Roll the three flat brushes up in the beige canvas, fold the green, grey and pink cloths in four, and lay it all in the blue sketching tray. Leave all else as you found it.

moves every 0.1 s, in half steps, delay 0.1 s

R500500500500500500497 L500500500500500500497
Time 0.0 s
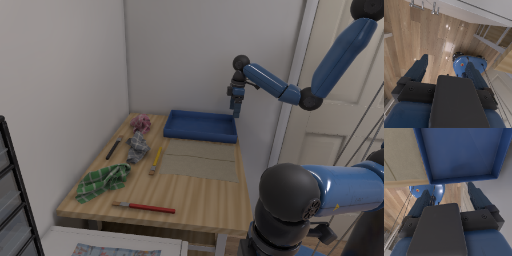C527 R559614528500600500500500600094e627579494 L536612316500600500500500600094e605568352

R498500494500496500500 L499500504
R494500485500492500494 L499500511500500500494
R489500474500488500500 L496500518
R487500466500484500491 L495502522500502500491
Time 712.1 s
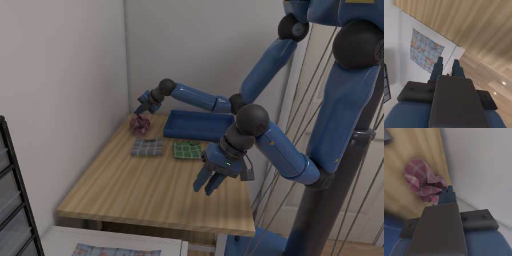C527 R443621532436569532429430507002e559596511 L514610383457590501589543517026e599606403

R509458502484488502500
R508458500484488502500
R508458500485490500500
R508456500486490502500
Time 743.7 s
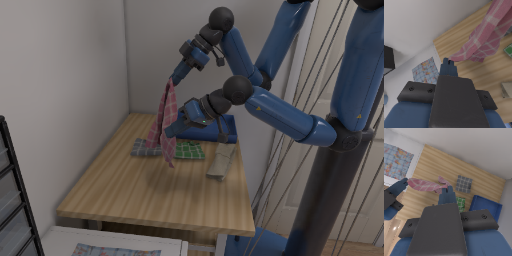C527 R490558449442581496458474587002e569565487 L489584412426566515555546569002e608573403

R516514504516476500500 L516492490484514496500
R516514504516476500500 L514490492484514496500
R516514504517476502500 L514492492484512496500
R514514505515476502500 L514494492484512496500
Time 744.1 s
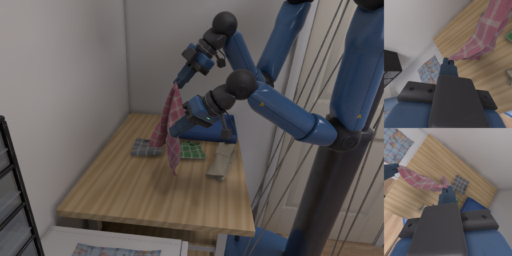C527 R493561450443582496443464574002e573566489 L493583410430570514563552558002e607573403

R516514504515478500500 L516494492486512495500
R516514504516480500500 L517494493486512495500
R518516504516480500500 L517494493484512496500
R518518504516478500500 L517494493482514496500
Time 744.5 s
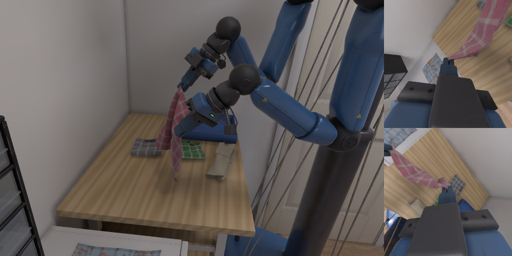C527 R496564451443582496432456558002e576568492 L496581408433574513570555546002e607573403

R519518503516476500500 L517494493482514496500
R519520503516476500500 L519494493484514494500
R519522503516478500500 L521494494484514494500
R520522505518478499500 L519494493482514496500
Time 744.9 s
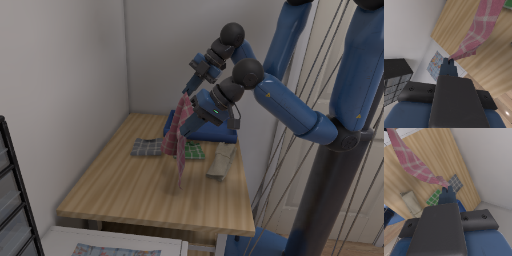C527 R501569452444582496423449539002e581570494 L500580406438577510576557530002e607573403

R519522503516478500500 L519494493482514496500
R519522503516478500500 L519494495484514496500
R518520504515480500500 L519494495486514495500
R517518502513482501500 L517496493486512495500
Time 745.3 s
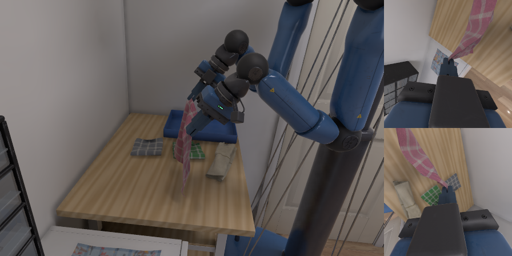C527 R505574453444583498418445519002e585571497 L504579405441580507580558515002e608573403

R515516502513484501500 L513496495486510495500
R513514501510486499500 L512496497489508497500
R511512501508488500500 L510498497491506498500
R507508502506492500500 L508500498496504499500
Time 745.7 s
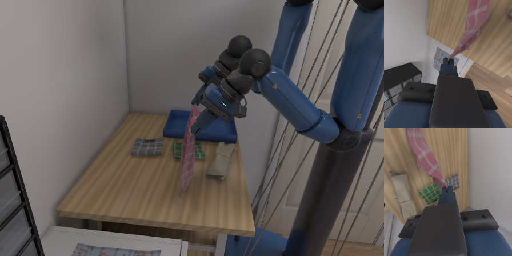C527 R508577453444583498417444505002e589572500 L507578404443582504582557503002e608573403

R504504501 L506498498498504499500
R502502499502498499500
hold
hold
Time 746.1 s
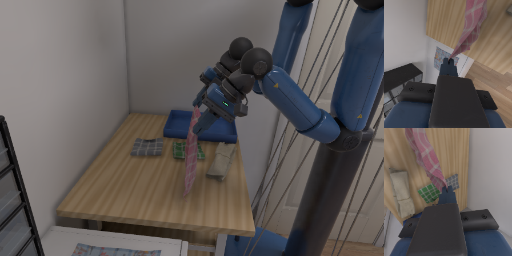C527 R509578453444583498417444501002e590572501 L508578404444583503583556501002e608573403

hold
hold
hold
hold
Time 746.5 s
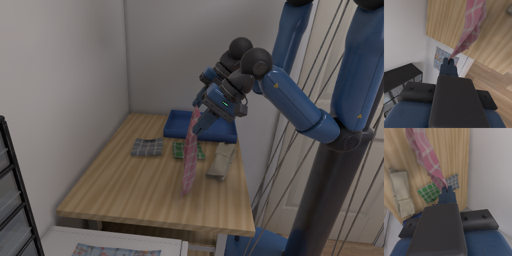C527 R509578453444583498417444501002e590572501 L508578404444583503583556501002e608573403

hold
hold
hold
hold
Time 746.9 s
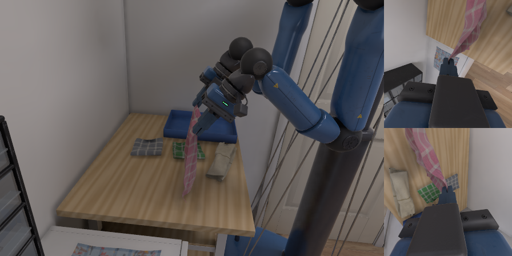C527 R509578453444583498417444501002e590572501 L508578404444583503583556501002e608573403

hold
hold
hold
hold
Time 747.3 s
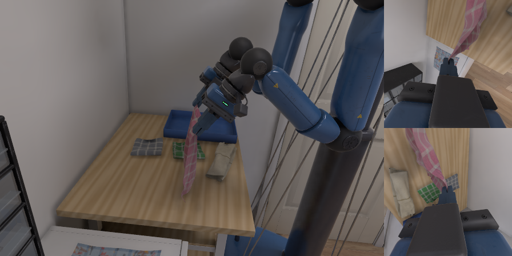C527 R509578453444583498417444501002e590572501 L508578404444583503583556501002e608573403

hold
hold
hold
hold
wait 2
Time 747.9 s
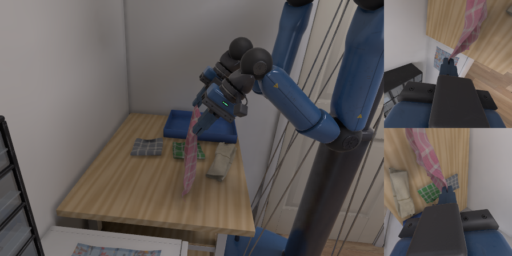C527 R509578453444583498417444501002e590572501 L508578404444583503583556501002e608573403

hold
R501504502 L500504500
R501508504 L499508498
R502512506 L499512498
R500514506 L501516498
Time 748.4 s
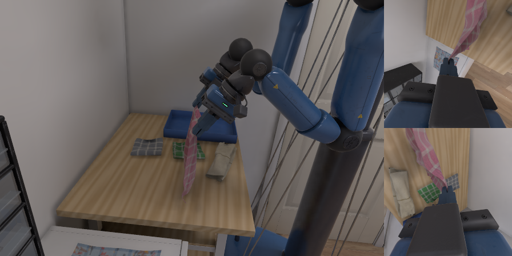C527 R509579454444583498417444501002e591572502 L508579404444583503583556501002e608573403

R500518506 L501518498
R501520504 L499518498
R500520500 L499518498
R498520501 L498520501
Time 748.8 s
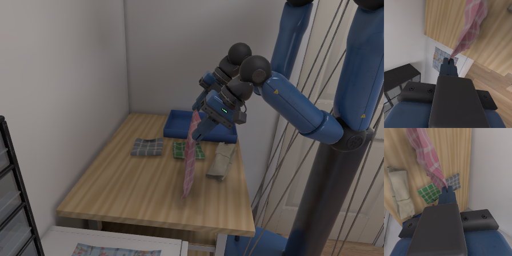C527 R509583455444583498417444501002e593573504 L508583403444583503583556501002e611573403

R498518501 L498520501
R496518499 L496518499
R492514500 L490514501
R485510500 L484508500
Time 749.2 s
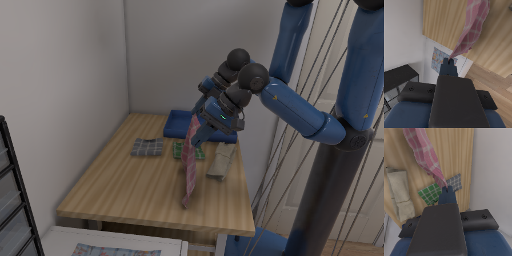C527 R508587455444583498417444501002e594573505 L508587403444583503583556501002e613573404

R477506500 L477506500499500502500
R469504502499500502500 L471506501
R465504501 L467504500
R465506501501500502500 L465504501
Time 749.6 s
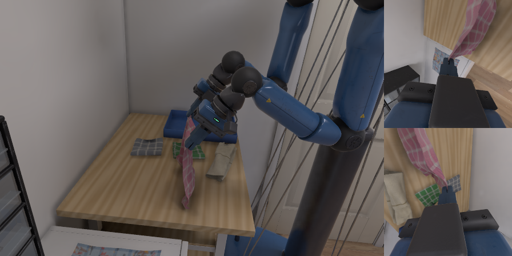C527 R503589455444583498417444501002e592573504 L503589403443582503582557500002e609573403

R465506501 L465506501501500502500
R467506500501500502500 L467506500
R469508500 L469508500
R473510499501500502500 L471510499501500502500
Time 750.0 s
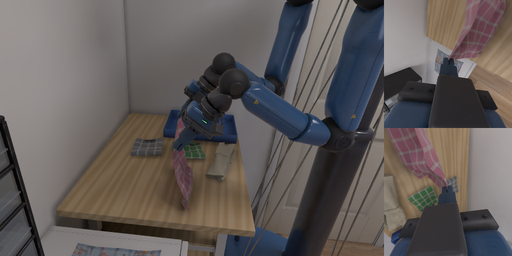C527 R495591455443582498418443501002e588572501 L495590403443582503582557501002e602573403

R473512501 L473512501
R474514503 L473514501
R473516501499500502500 L473516501
R473518499 L473518499501500502500
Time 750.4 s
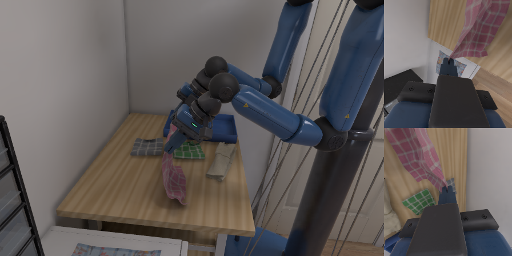C527 R489594455442582499418442501002e585571500 L489593403442581503581558501002e597573403

R471518501 L473520499
R471518501 L473520501
R473520499501500502500 L471520501499500502500
R471522499 L471522499
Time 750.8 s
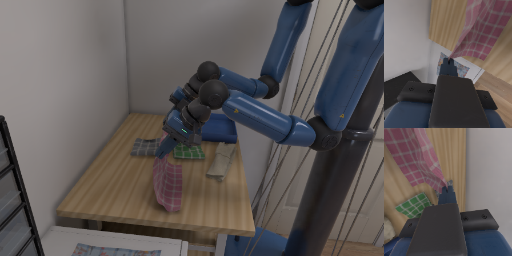C527 R483598455442581498419442501002e582571499 L482598403441581503581559501002e593573403

R471524501 L471522499
R471526501 L471524501
R471526499 L471526501
R471526499501500502500 L469526500501500502500
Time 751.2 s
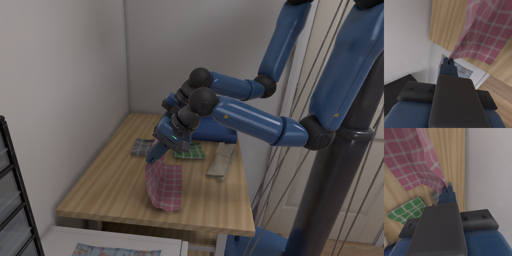C527 R476603455441581498419441501002e578570497 L476603403441581503581559501002e589573403

R469526502 L471528499
R471528501 L471528501
R473528501 L473526501
R473528501499498502500 L473526501
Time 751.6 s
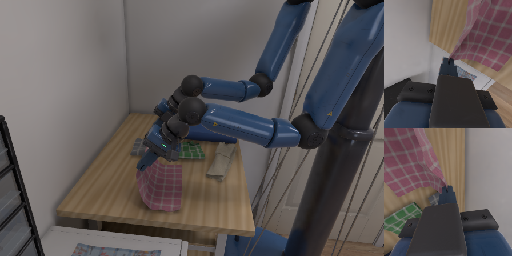C527 R470610455440580499420440501002e574568496 L469610403440580503580560501002e584572403

R473528501 L473528501501500502500
R473528501501500502500 L473530501
R473532499 L473532499
R473536499 L471534499499500502500
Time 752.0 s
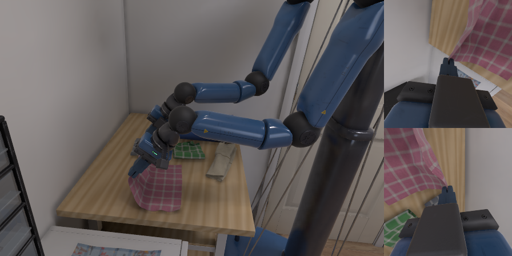C527 R463616455439580498420439501002e569566494 L463616403440580503580560501002e578571403

R471534501 L471534499
R473532501501500502500 L473532501
R478528502 L478528502
R482524501 L482524501
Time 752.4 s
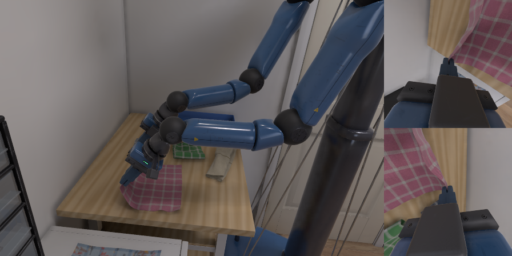C527 R457624455439579498421439501002e563563492 L457624403439579503579561501002e572569403

R485516500 L487518499501500502500
R492510500 L492510500
hold
R500500500 L500500500
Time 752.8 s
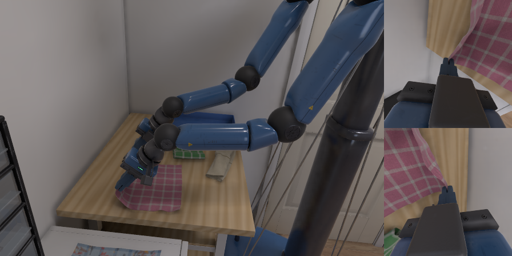C527 R454628455439579498421439501002e559561490 L453628403438579503579562501002e568568403

hold
hold
hold
R512500499499500498500 L512498499499500498500
R527500499499498496500 L528498497498500494500
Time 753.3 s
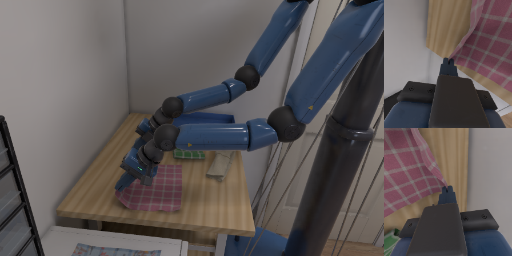C527 R454628455439579498421439501002e559561490 L453628403438579503579562501002e568568403

R537498499498498494500 L541498498496500493500
R545496499498500492500 L549496497496500493500
R547498498498500492500 L553498496498498492500
R547500498498498492500 L550500495498498492500
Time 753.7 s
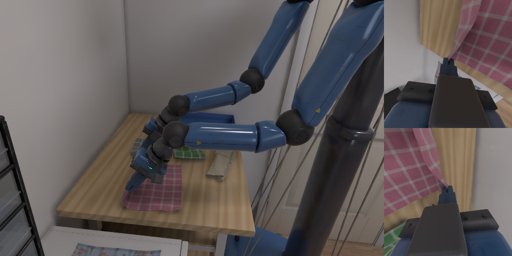C527 R462628455443582497418443501002e565564492 L463628402443582501582557500002e575570403

R543502499499498490500 L545502497497500490500
R541502500501500489500 L543502497499500490500
R541502498500500492500 L543504497500500492500
R543504499500500492500 L541504498500500492500
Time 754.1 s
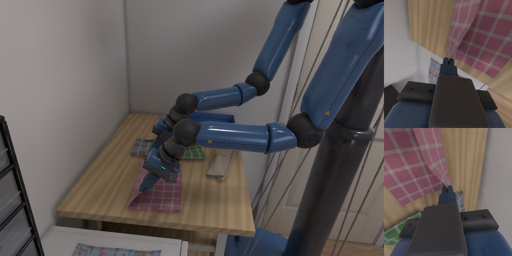C527 R472628455449586497414449501002e571567495 L473628402448586500586552500002e582572403

R541502500500500494500 L539502498500500492500
R539504498500498494500 L539504498500498494500
R535506499500498494500 L535508499499498496500
R531510500501500496500 L531510498499500496500
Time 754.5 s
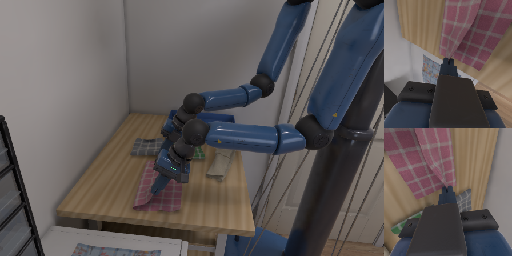C527 R481629454453588496412453500002e576569497 L482629401453588499588547501002e588573403

R527514499501500496500 L529514499501500496500
R527518499501500496500 L529518499501500496500
R527520499 L524518498499500496500
R525520500499500498500 L524520498
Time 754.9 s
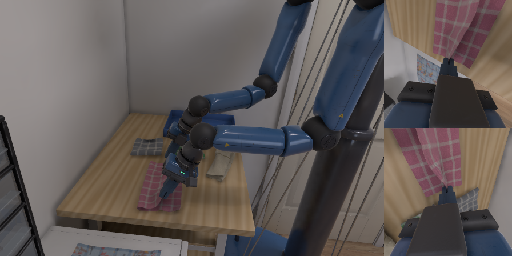C527 R487633454456590497410456500002e580570498 L488632401455589499589545501002e593573403

R523520500 L525522500
R523520500 L523520500
R518518499 L519518501
R515514500 L515514500
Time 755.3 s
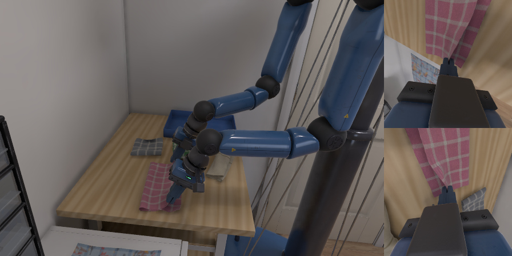C527 R492637454456590497410456500002e583571500 L493637401456590499590544501002e597573403

R508508500
L502502499
hold
hold
R502504501 L504504499
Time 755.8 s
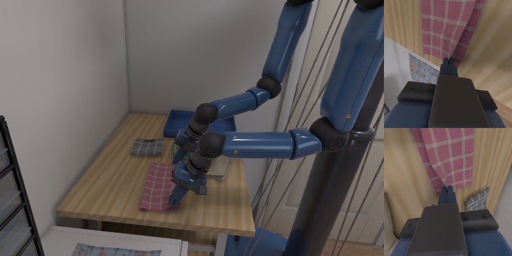C527 R493639454456590497410456500002e584571500 L494638401456590499590544501002e599573403

R507508502 L508508500
R511512501 L511510501
R510512499 L510510499
R508510500 L510510499
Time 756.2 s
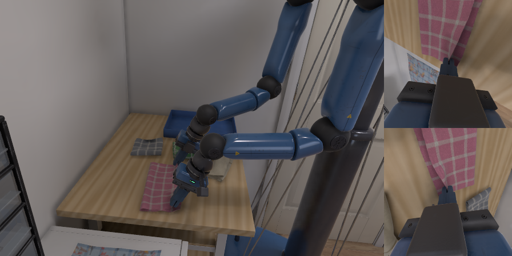C527 R495640455456590497410456500002e585572501 L495640401456590499590544501002e600573403

R506510500 L508510500
R506508500 L504508501
R504506501 L502506499
hold
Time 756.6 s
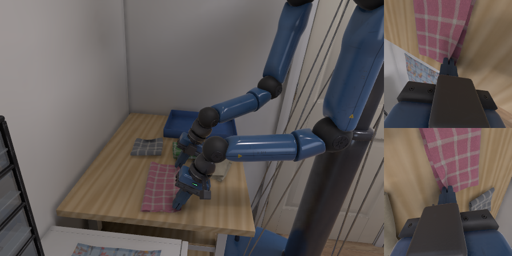C527 R496642455456590497410456500002e586572501 L497642401456590499590544501002e601573403

hold
hold
R500500500500500500510 L502498499500500500510
R500498500
R500496500 L500498500
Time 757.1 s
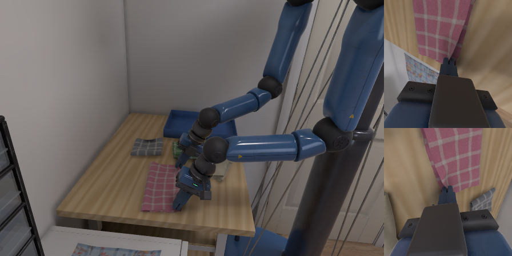C527 R496643455456590497410456500002e586572501 L497642401456590499590544501002e602573403

R500496500500500500516 L500496500500500500516
R500496500 L500494500
R502494499500500500506 L501494502500500500506
hold
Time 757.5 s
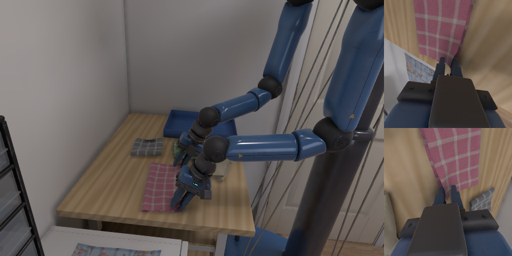C527 R496642455456590497410456500023e586572501 L497642401456590499590544501024e602573403

R500496500 L500496500
hold
R500498500 L502498499
R506492500 L508494500
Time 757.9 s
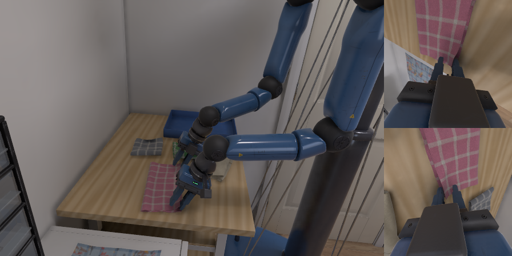C527 R496641455456590497410456500024e586572501 L497641401456590499590544501024e602573403

R515484500 L515484500
R520476499 L520476499
R525468502 L523468500
R528458511 L518460506
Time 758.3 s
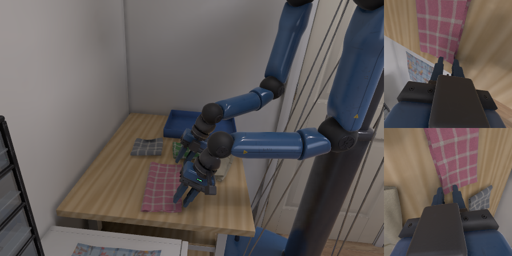C527 R500637455456590497410456500024e589572503 L501637401456590499590544501024e605573403

R528450522 L513454509
R526452528 L509458512
R520462528 L505466511
R510478516 L502480508
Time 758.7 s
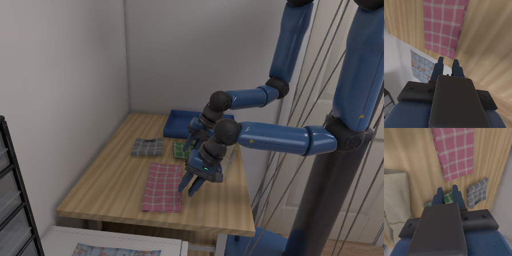C527 R506627460456590496410456500024e596573508 L504628403455590499590545501024e609573403

hold
R500500500
hold
hold
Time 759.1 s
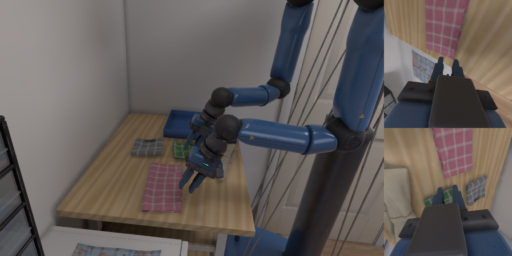C527 R506625461456590497410456500024e598573509 L504626403456590499590544501024e610573403

hold
R506496515499500498500 L498496507503494497500
R510490530499502498500 L493494512505486495503
R516486543501504496500 L491492519505480495500
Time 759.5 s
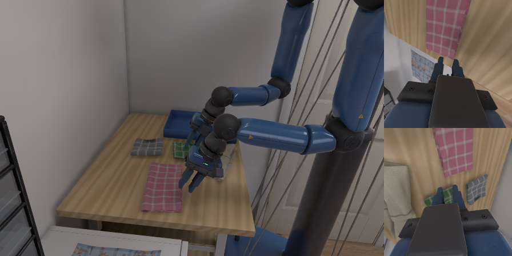C527 R507625463457590497410457501024e598573509 L503626404457590499590543505024e609573403

R518482551500504494500 L490490523507476494505
R522482558500504494500 L487488528509474494500
R523480564500504494500 L485488531510470491500
R524478566500506494500 L486490533510468491500
